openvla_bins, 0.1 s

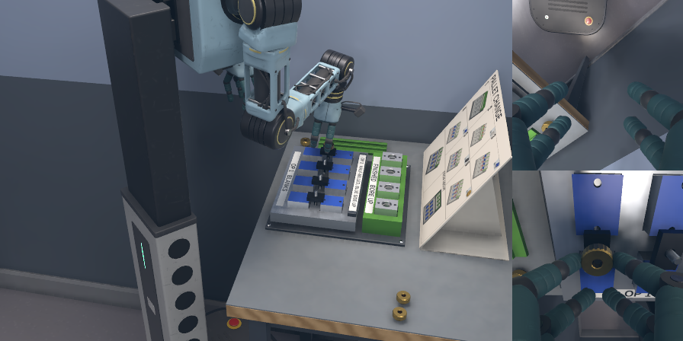R 171 -73 1698, -11 82 57, -21 54 -82, 23, tips 18 -20 131, 19 19 131, -19 12 129, -19 -10 128. L -36 -195 1794, 3 84 55, -58 -43 69, 52, tips 19 34 131, 19 -34 131, -19 -34 131, -19 34 131. Base. Camera 922, -3 -84 -55

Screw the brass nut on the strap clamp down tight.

128 130 125 127 93 105 67 128 126 128 128 130 128 128 130 128 128 126 128 128 128 128 128 128 128 118 128 128 128 128 128 128 128 128 128 128 128 128 128 128 128
